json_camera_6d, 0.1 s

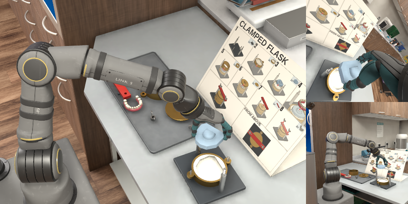R 152 87 1130, 0 69 72, 100 3 -3, 72, tips 13 -1 105, 18 84 105, 4 84 105. Base. Camera 1038, 0 -70 -72
{"arm": {"position": [0.152, 0.087, 1.130], "rotation": [0.040, -0.719, 0.694, 0.999, 0.028, -0.028], "gripper": 0.072, "thumb": [0.013, -0.001, 0.105], "index": [0.018, 0.084, 0.105], "middle": [0.004, 0.084, 0.105]}, "base": [0.000, 0.000, 0.000]}

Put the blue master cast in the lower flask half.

{"arm": {"position": [0.166, 0.127, 1.151], "rotation": [0.264, -0.689, 0.675, 0.965, 0.185, -0.188], "gripper": 0.057, "thumb": [0.014, 0.019, 0.104], "index": [0.017, 0.072, 0.107], "middle": [0.004, 0.077, 0.106]}, "base": [0.000, 0.000, 0.000]}
